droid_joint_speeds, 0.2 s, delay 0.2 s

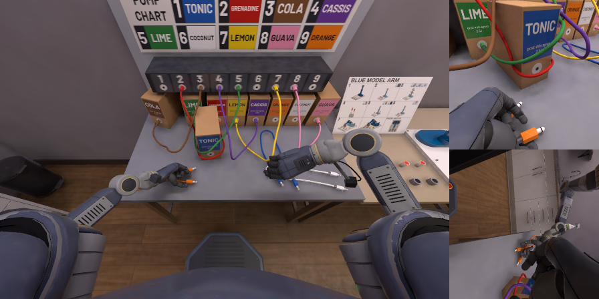R joints 85 54 -83 117 103 -84 -107, 354 -165 982, 49 35 -80, -58 82 0, 26, tips 14 18 124, 15 75 126, 7 44 74, -10 40 66, -21 39 59. L joints 97 55 -123 107 80 -31 6, 376 161 831, -11 -59 -80, -98 18 0, 18, tips 15 -23 124, 15 -69 125, 7 -43 74, -10 -40 66, -21 -39 59. Torso joints 597. Base. Head 0 55. Camera 104 0 1447, 57 0 -82, 0 -100 0

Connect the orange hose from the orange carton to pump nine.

[0.00, 0.00, 0.00, -0.01, 0.00, 0.00, 0.00, 0.72, 0.000, 0.000, 0.000, 0.000, 0.000, 0.000, 0.000, 0.000, 0.000, 0.000, 0.000, 0.000, 0.000, 0.000, 0.000, -0.01, -0.02, -0.01, -0.06, 0.04, 0.02, -0.07, 0.89, 0.000, -0.008, 0.000, 0.000, 0.013, 0.000, 0.000, 0.000, 0.000, 0.000, 0.000, 0.000, 0.000, 0.000, 0.000, 0.000, 0.000, 0.000, 0.00, 0.00, 0.00]
